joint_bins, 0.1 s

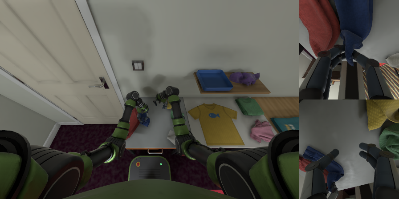R joints -7 15 91 35 -86 121, 576 -94 887, 0 0 -100, -34 -94 0, 50, tips 0 -34 145, 12 33 147, -12 33 147. L joints -12 13 88 47 -109 122, 444 54 872, -41 1 -91, -4 -100 0, 0, tips 0 6 146, 12 -8 146, -12 -8 146. Torso joints 662. Base. Head 0 55. Camera 106 0 1657, 57 0 -82, 0 -100 0

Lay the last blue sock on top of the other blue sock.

128 128 128 128 128 128 101 128 128 128 128 128 128 128 128 128 129 136 110 130 129 126 0 128 128 128 128 128 128 128 128 128 128 128 128 128 128 128
